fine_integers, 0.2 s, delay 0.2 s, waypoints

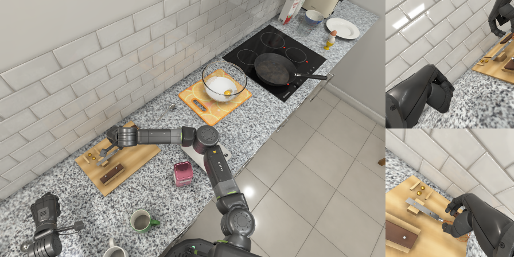R 600 -417 84, 0 0 -100, 89 -45 0, 27, tips 15 25 124, 24 67 125, 6 67 125, -10 40 66, -21 39 60. L 700 -114 100, 34 -37 -86, -59 63 -50, 0, tips 21 -44 80, 17 -47 124, 6 -44 75, -10 -40 66, -22 -38 60. Base. Camera 211 -42 1046, 8 -52 -85, -95 -30 10
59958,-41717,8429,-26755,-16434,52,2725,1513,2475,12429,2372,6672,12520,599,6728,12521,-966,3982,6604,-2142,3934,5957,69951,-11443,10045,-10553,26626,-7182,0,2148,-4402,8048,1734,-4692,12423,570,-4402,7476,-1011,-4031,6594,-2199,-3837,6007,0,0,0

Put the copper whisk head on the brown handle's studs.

59967,-41755,8467,-26717,-16526,14,2621,1520,2594,12405,2321,6710,12495,600,6694,12544,-966,4082,6629,-2148,3936,5968,69969,-11494,10036,-10590,26608,-7097,0,2140,-4409,8046,1704,-4763,12443,568,-4401,7466,-1015,-4032,6657,-2193,-3838,6001,0,4,9
